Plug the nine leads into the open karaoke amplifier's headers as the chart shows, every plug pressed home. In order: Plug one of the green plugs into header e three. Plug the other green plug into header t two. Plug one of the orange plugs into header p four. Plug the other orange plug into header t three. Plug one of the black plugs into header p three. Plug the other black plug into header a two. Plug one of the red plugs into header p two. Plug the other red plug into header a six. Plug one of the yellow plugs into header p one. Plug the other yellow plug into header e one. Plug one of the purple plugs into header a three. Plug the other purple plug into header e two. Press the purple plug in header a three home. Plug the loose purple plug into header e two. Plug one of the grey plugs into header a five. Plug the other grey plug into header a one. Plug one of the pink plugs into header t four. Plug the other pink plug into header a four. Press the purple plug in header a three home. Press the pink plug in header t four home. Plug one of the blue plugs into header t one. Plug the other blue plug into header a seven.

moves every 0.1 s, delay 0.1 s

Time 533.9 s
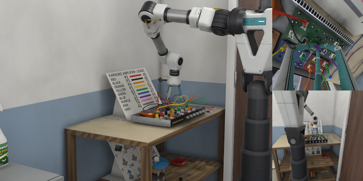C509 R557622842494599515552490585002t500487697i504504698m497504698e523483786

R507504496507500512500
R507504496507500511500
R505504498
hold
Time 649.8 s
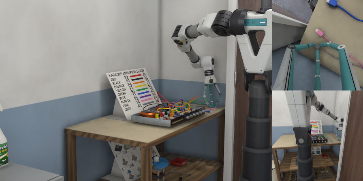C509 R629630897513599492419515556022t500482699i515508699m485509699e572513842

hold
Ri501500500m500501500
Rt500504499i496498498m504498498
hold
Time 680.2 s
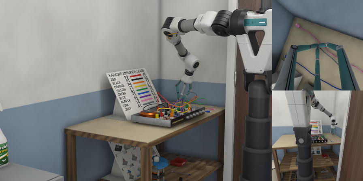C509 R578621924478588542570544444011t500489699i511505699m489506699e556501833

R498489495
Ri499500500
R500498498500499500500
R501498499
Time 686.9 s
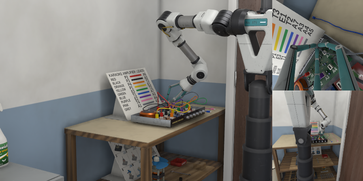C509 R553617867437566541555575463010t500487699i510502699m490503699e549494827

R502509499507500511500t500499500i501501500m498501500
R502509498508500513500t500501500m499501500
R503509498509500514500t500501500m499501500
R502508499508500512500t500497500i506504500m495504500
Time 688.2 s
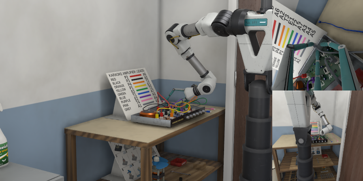C509 R553619867424543550535591476028t500478700i516509699m484510699e562511836

Rt500502499i499500500m501499500
R500501499501500502500t500505499i495497499m505497499
R501501498502500503500t500508498i491495497m509495497
R501501498502500503500
Rt500509498i495497498
Rm502499500
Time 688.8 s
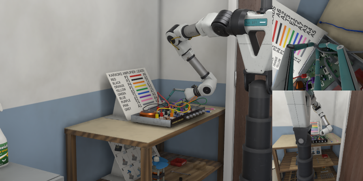C509 R553619867423540551533592478015t500478699i509505697m491505697e563513837

Rt500509498
Ri498499500
Rt500509498m501499500
R500499499
R500497499
R500494499t500510498m502499500
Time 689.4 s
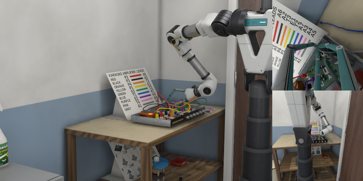C509 R553619867423539551532592479013t500479699i507505697m493504697e564514837

R501492499i498498499m502498499
R501488499t500509498i497497499m503497499
R501486498
R501483498t500505499i496496499m503498499
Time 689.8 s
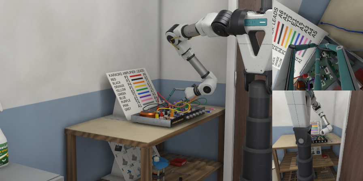C509 R554618867423539551533592478008t500485698i507506697m493504697e562512837

R501482498t500505499
R501486498m503498499
Rt500505499i495495498
hold
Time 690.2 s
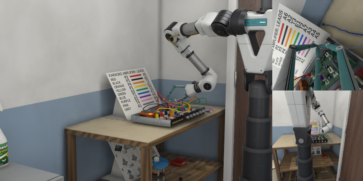C509 R554613867423540551533592478007t500487698i507506698m494504697e560509835

hold
hold
R501499499
hold
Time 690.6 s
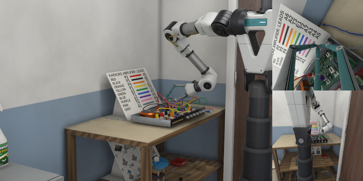C509 R554612867423539551533592478007t500487699i507506698m494504697e560508835

hold
R500494500499501497500
R500489502498501494500t500505498m504498499
R499484503496502489500
R499483505494503485500
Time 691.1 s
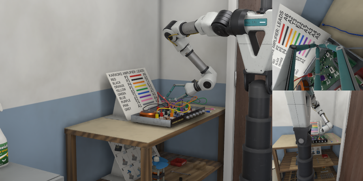C509 R554611867425542551535591477007t500487699i507506698m494504697e558506834

R499483507493504481500t500505499
R500483511492504479500m503498499
R503484518492504478500
R507486528492505478500
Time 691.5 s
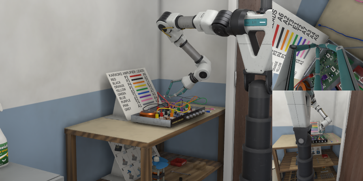C509 R554607870435558549550581469007t500487699i507506698m494504697e548493826

R512492543492505479500
R517499554493506481500
R521509562494506485500
R523519563495505489500
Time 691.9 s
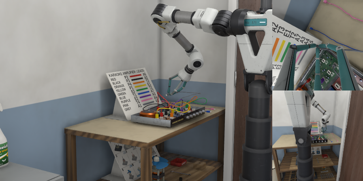C509 R558606881453576545565564459007t500487699i507506698m494504697e541484817

R524528562496504493500
R522534558498503495500
R518538547
R512538534
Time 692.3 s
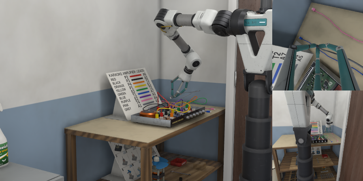C509 R566614901463583543569555453007t500487699i507506698m494504697e547492825

R507533519
R503526508
R501515501
hold
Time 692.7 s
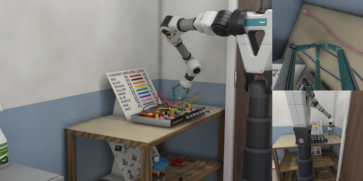C509 R570626911465583543569554452007t500487699i507506698m494504697e554500832

R500501498500501500500
hold
hold
hold
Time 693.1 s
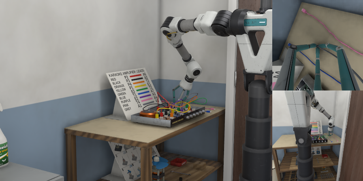C509 R570628911465583543569554452007t500487699i507506698m494504697e555501833

hold
hold
R500499498
hold
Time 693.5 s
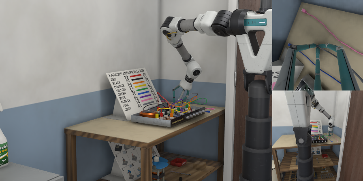C509 R570628911465583543569554451007t500487699i507506698m494504697e555501833

R499499498
hold
hold
R500500498t500504499i495495498m502498499
R500502498i496496499
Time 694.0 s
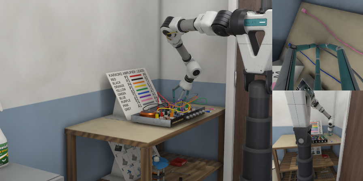C509 R569628911465583543569554451007t500487699i507506698m494504697e555501833

R500503498t500502499i499497499m499500500
R500503499t500498500i504500500m495503501
R499501499t500496501i507502501m492505502
R499498500t500496501i507502501m492504502
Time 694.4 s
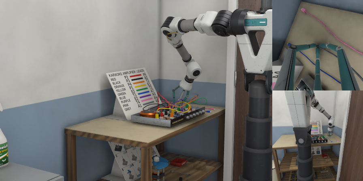C509 R570629910465583544569554452010t500487698i509507699m493504698e556501833

R499492500t500497501i505501501
R499487500i502500500
R499485499
R499487499t500501500i499500500
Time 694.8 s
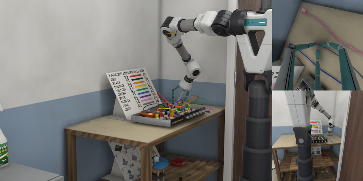C509 R569628911465583543569554451023t500482700i516509700m485508700e555501832

hold
R500494499
hold
hold
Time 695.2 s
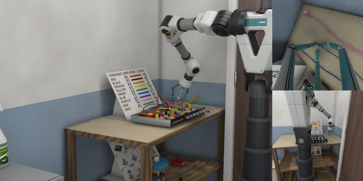C509 R569625911465583543569554451022t500483700i515509700m485508700e554499831

hold
hold
hold
hold
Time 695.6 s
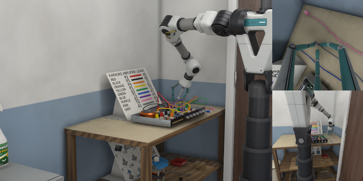C509 R569625911465583543569554451022t500483700i515509700m485508700e553499831

hold
hold
hold
hold
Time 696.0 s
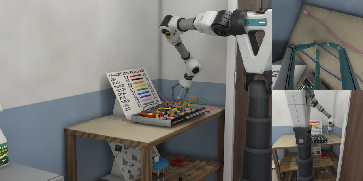C509 R569625911465583543569554451022t500483700i515509700m485508700e553499831

hold
hold
hold
hold
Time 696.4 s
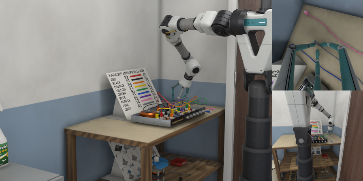C509 R569625911465583543569554451022t500483700i515509700m485508700e553499831

hold
hold
hold
hold
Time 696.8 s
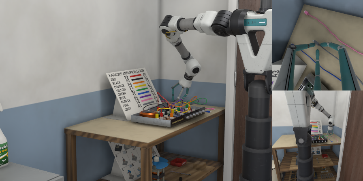C509 R569625911465583543569554451022t500483700i515509700m485508700e553499831

hold
R500504499
R500508499t500498500i502501500m498501500
R500512499
R500511499t500498500m499501500
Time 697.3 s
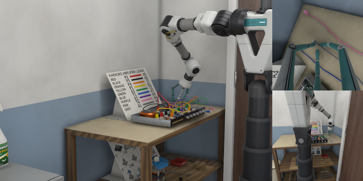C509 R569626911465583543569554451023t500483700i515509700m484508700e554500832

R501507498t500494500i505503500m495503500
Ri504502500
hold
R500499498
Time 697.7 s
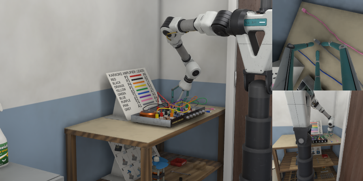C509 R569629911465583543569554451034t500476700i520512700m480511699e555501833

hold
Rm499502500
hold
Rm498502501
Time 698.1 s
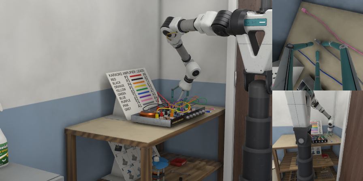C509 R569629911465583543569554451035t500476700i521512700m480511699e555501833

Rm498502501
hold
Rm497503501
hold
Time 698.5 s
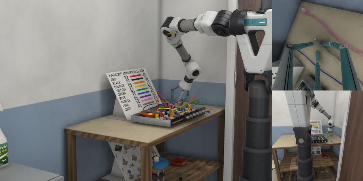C509 R569629911465583543569554451035t500476700i521512700m480511699e555501833

hold
R501497500505500497500
R501496500510500494500t500499500i501501500m496504501
R502496501515500490500m496504501
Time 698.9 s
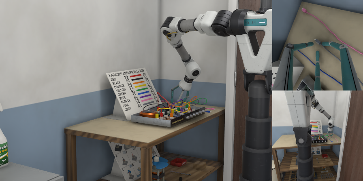C509 R569629911465583544569554452036t500476700i521512700m479512699e555501833

R502496502518500488500t500498500i502501500m497504501
R503497503519500488500
R504498502517500489500m499503500
R503499501512500492500m500503500
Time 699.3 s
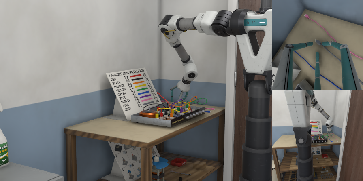C509 R570627913475577558575554462041t500474700i523513700m475513700e552498830

hold
hold
Rm501503501
hold
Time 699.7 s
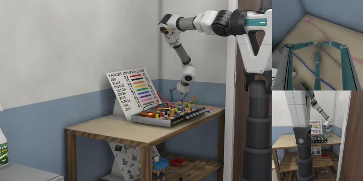C509 R570627914480573566579552467041t500473700i523513700m476513699e551498829

hold
R501499500
hold
Rm500503500
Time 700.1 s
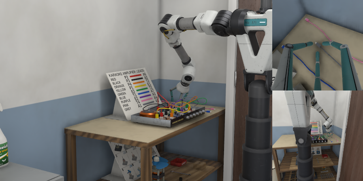C509 R570627914480573566579552467040t500473700i523513700m477513700e551498829

hold
hold
R501499501497500503500t500501500i499499500m500501500
R502498503493499507500t500505499i493496498m505496499
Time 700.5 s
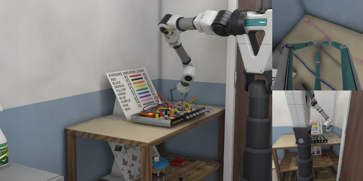C509 R571627914480573566579552467040t500473700i523513700m478514699e552498830

R503498505490499510500
R503498505488499511500t500505499m505496499
R503498505487499511500t500504499i497498499m504498499
R503498504487499511500t500503501i500500502m501499501
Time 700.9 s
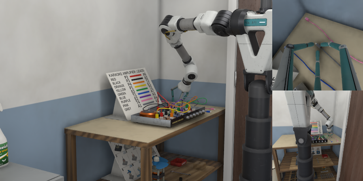C509 R571627915473576559574556463028t500478699i516510698m482510698e554500831

R503499504487499511500t500501500i498499500m502499500
R504500504487499511500t500499501i501501501m499501501
R503501505487499511500t500501500i499499500m501500500
R503501505487499510500t500504499i496498499m504498499
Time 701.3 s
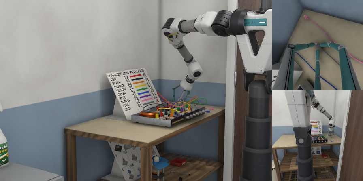C509 R571628916462580547568559455024t500481699i515509699m484509699e558504834

R503502505487499510500t500501500i500500501m500500501
R502502503488499510500t500503499i496498499m504497499
R502503502t500500501i501501501m499500501
R501502500496500504500t500502500i496498499m504498499
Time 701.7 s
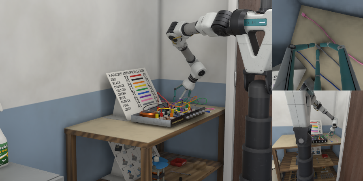C509 R571629917453581535561559447020t500483699i514508699m486508699e565509839

Rt500499501i502501501m498501501
hold
R500499498
Rt500503500i498498500m502499500
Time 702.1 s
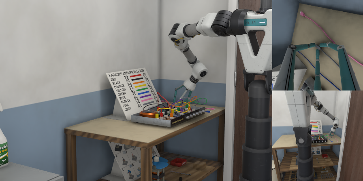C509 R571630918450580532559559445019t500484699i513508699m486508699e567511840

Rt500505500i496497500m504498500
Rt500505500i496498500m504498500
Rt500504500i496498500m504498500
Rt500504498i495498498m505497498
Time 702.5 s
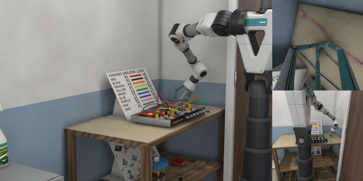C509 R571630918450580532559559445012t500488700i510506700m489506700e567511840

Ri495497498m505497498
Rt500502499
Rm505499498
Ri495499498
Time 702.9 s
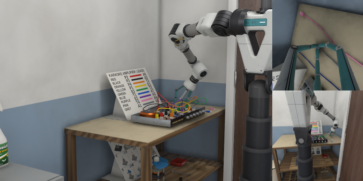C509 R571630918450580532559559445008t500491698i510504699m490505699e567511840

hold
hold
hold
R500495498t500504499i491498497m509497497
